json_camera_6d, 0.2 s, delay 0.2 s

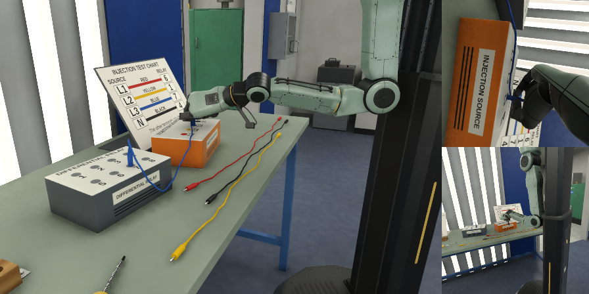R -94 -94 1110, -40 22 89, -90 5 -42, 0, tips 18 44 127, 24 68 131, 8 54 76, -14 51 67. Base. Camera 400, 0 -94 -34
{"arm": {"position": [-0.094, -0.094, 1.110], "rotation": [0.138, 0.973, -0.184, -0.905, 0.048, -0.424], "gripper": 0.000, "thumb": [0.018, 0.044, 0.127], "index": [0.024, 0.068, 0.131], "middle": [0.008, 0.054, 0.076], "ring": [-0.014, 0.051, 0.067]}, "base": [0.000, 0.000, 0.000]}

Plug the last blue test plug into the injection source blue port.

{"arm": {"position": [-0.093, -0.099, 1.110], "rotation": [0.142, 0.973, -0.182, -0.905, 0.054, -0.421], "gripper": 0.000, "thumb": [0.022, 0.055, 0.122], "index": [0.027, 0.056, 0.125], "middle": [0.008, 0.054, 0.076], "ring": [-0.013, 0.051, 0.068]}, "base": [0.000, 0.000, -0.001]}
